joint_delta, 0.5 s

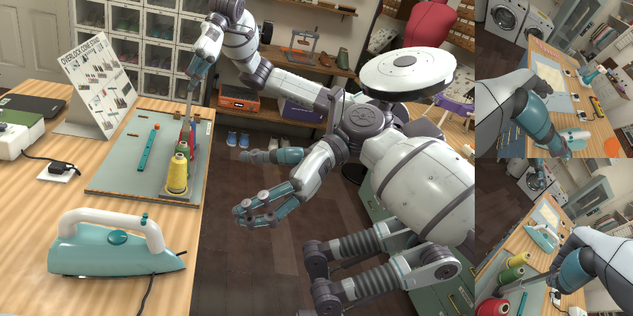R joints 128 30 -53 96 93 -81 -22, 749 17 1182, 33 7 -94, 10 99 11, 0, tips 22 43 153, 24 69 155, 9 55 79. L joints 47 99 19 142 -123 93 -15, 603 433 1163, 89 -13 -43, -4 -97 22, 119, tips 21 14 152, 30 -130 154, 6 -130 154. Torso joints 272. Base. Camera 684 951 1523, -9 -85 -51, -98 0 18

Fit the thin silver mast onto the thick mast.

R500500500500500500500576t500447500i497556498m500498513 B500500500
